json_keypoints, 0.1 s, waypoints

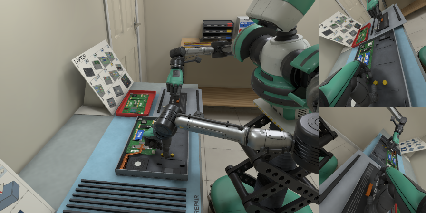R 419 -216 849, 1 0 -100, 25 97 0, 29, tips 16 16 107, 16 77 108, 6 43 74, -10 40 66, -22 39 60. L 542 163 829, -2 1 -100, -25 97 1, 9, tips 17 -29 106, 18 -63 108, 6 -43 74, -10 -40 66, -21 -39 59. Base. Camera 606 769 1330, -9 -88 -47, -99 11 -2
{"right": {"points": [417.4, -216.3, 968.7, 412.4, -239.8, 848.7, 424.6, -192.6, 848.8], "thumb": [16.2, 16.5, 106.8], "index": [16.4, 77.1, 107.8], "middle": [6.1, 43.4, 74.0], "ring": [-9.8, 40.2, 66.1], "little": [-21.5, 38.6, 59.7]}, "left": {"points": [544.0, 161.9, 949.0, 538.0, 176.6, 829.1, 545.3, 148.5, 828.8], "thumb": [17.3, -29.2, 106.0], "index": [17.7, -63.4, 107.6], "middle": [6.2, -43.2, 73.6], "ring": [-9.6, -40.0, 65.6], "little": [-20.8, -38.9, 59.3]}, "base": [0.0, 0.0, 0.000]}

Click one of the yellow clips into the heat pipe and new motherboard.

{"right": {"points": [417.8, -215.5, 969.1, 412.9, -238.8, 849.0, 425.1, -191.9, 849.2], "thumb": [16.2, 16.7, 107.3], "index": [16.4, 77.2, 107.8], "middle": [6.1, 43.4, 74.1], "ring": [-9.8, 40.1, 66.0], "little": [-21.3, 38.6, 59.7]}, "left": {"points": [543.2, 162.9, 935.2, 537.9, 176.6, 815.3, 545.0, 149.1, 815.2], "thumb": [17.3, -29.5, 105.8], "index": [17.0, -64.1, 108.1], "middle": [6.1, -43.4, 73.6], "ring": [-9.7, -40.2, 65.5], "little": [-20.3, -38.9, 59.6]}, "base": [0.6, 0.2, -0.001]}
